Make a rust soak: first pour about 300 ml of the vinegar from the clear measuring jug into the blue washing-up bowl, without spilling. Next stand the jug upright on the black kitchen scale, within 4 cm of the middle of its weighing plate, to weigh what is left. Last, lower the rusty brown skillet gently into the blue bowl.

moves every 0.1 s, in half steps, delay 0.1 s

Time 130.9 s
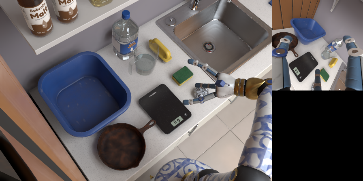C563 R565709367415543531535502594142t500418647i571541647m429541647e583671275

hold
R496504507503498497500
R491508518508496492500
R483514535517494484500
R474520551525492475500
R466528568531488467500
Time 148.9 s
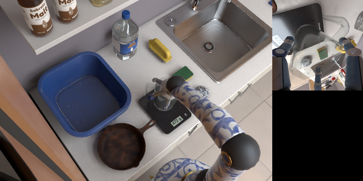C563 R552764387504591540510459591138t500421648i565538648m435538648e580671296

Rt500496499
Rt500497499
Rt500502500i500500499m500500499
R500478492t500509500i494497500m506496500
R499448481t500513500i490494500m510494500
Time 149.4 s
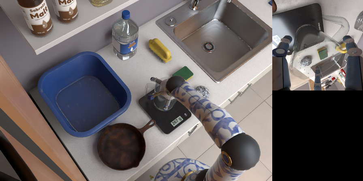C563 R552763387504591540510459591142t500419647i570540647m430541647e580671295

R497424470t500511500i490495500m510494500
R496412466t500508499i491495499m509495499
R490414460495506505500t500506500i491495500m509495500
R481422454487512511500t500505500i491495500m510494500
R472450449479520519500t500505500i490494500m510494500
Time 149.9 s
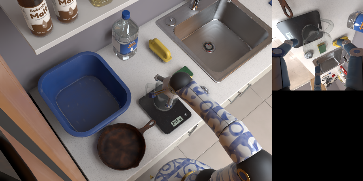C563 R550743378502592539514461591113t500434647i555532647m445532647e589670285

R463484449470526527500t500506500i491494500m510494500
R457504450464530528500t500508500i491494500m510494500
R455510451460532527500t500508500i490494500m510494499
R455510451460534527500t500508500i490495496m510494495
R457512452459534525500t500508500i491495494m504498499
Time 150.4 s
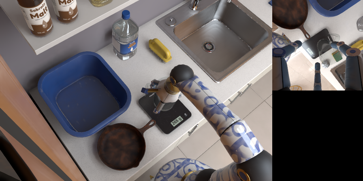C563 R539740363486598512543495590083t500445647i541523647m460523646e589670285

R456522454457532522500t500509500i496498496m504498496
R458536454456532520500t500510497i498499497
R464554462459528514500t500501500i497498499m504498499
R473570470466522510500t500511499i487492496m513492495
R482576481473516508500t500504496i501500500m500500499
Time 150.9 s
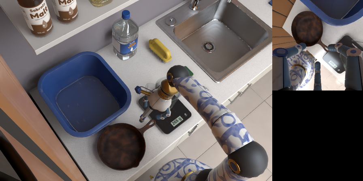C563 R528749351470594483564534569065t500455646i533519641m467519642e584670291

R491574487482512506500t500510498i493496498m507496498
R494570492489508503500t500497500i507504502m493504502
R495568495491506504500t500498499m495503501
R497560497491506502500i506504501
R499546498494504500500
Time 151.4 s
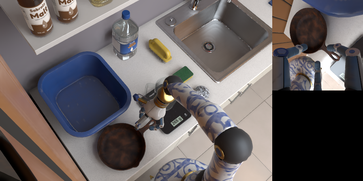C563 R525769348464589472568546557061t500460643i533519641m467519641e577672300

R500528498496502501500t500500499
hold
R500500500
hold
hold
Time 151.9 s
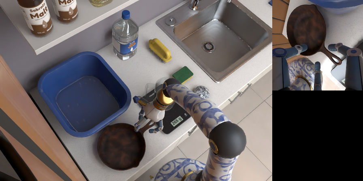C563 R525774348463588470569547555063t500460642i534520641m466520641e574673304

hold
R499514498t500503497i496498496m503498496
R495530495t500505494i495497494m504498494
R489546493i496497494m504498494
R488556491t500503496i496498494m504498494
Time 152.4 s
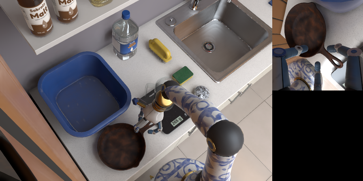C563 R524778347463588470569547555055t500464638i530517637m469518637e572673305

R488560489502502500500i496498497m504498497
R488556489i496498498m504497498
R492542492t500502498i496498500m504498500
R495528497500500500500t500503498i496497500m505497500
R499514498t500504498i496497500m505497500
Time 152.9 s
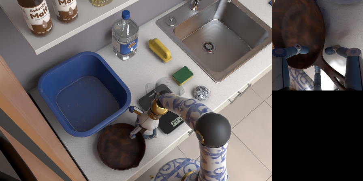C563 R521792344463588471570547554044t500467634i525514633m475514633e566677312

Rt500504499i495497500m505497500
Ri495498500m505497500
Rt500502500i495498500m505497500
Rt500506500i495497500m505497500
Ri496497500m505497500
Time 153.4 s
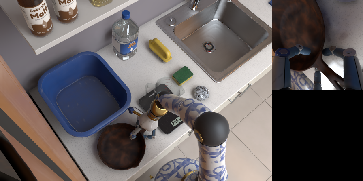C563 R521793344463588471569547554029t500473633i517510633m483510633e565677313

Rt500505500i496497500m505497500
Rt500504500i495497500m505497500
Rt500505500i495497500m500500499
Rt500505500i499500500
Rt500505500i501500499m499500499
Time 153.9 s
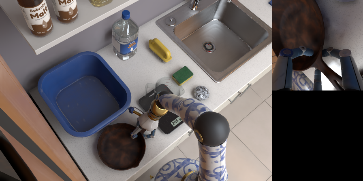C563 R521793344463588471570547554017t500481633i512508634m486508633e565677313

Rt500505500
Rt500505500
Rt500505500
Rt500505500
Rt500505500
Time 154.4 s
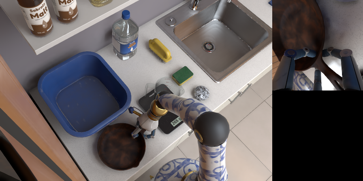C563 R521793344463588471569547554013t500489633i514508633m486509633e565677313

Rt500505500
Rt500502500
Rt500506494i490494493m510494493
Rt500513488i481489484m519488484
Rt500518483i476485476m524485476
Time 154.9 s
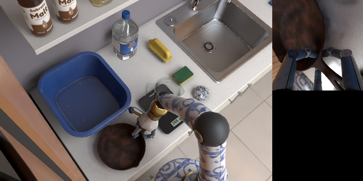C563 R521794344463588471569547555008t500492632i511508631m489509631e565677313

Ri483485482m517485482
Rt500520483i484485485m516485484
hold
Ri485484485m516484484
hold
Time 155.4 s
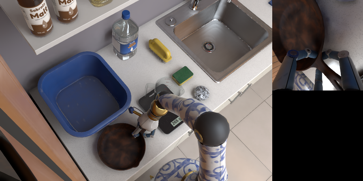C563 R521794344463588471570547555003t500492633i506508629m494508630e565677313

R498498500t500520481i485484484
R497486497497500503500
R493470496496500507500t500521480m515483483
R493452494493500511500
R492436492491500512500t500521479i486483484m514483483
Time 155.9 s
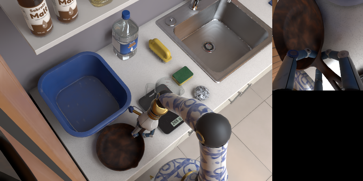C563 R520790344461587470568550554003t500492634i506508630m494508630e566676312

R488434491488500515500
R488438489485500519500
R496438483485500519500t500523475i487483485m513483484
R509434471485500519500t500524472i488486487m513485486
R525428465485502517500t500525470i489488490m512488489
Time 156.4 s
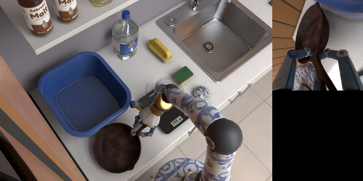C563 R517774339450578461561563548000t500489638i506502627m493502628e572674306

R536424466488502515500i490490493m518492485
R529410474488502515500t500525469i491489494m517492486
R517400490485506517500
R510394502485508519500t500525467i492489494
R504394507487510519500i492489495m516491485
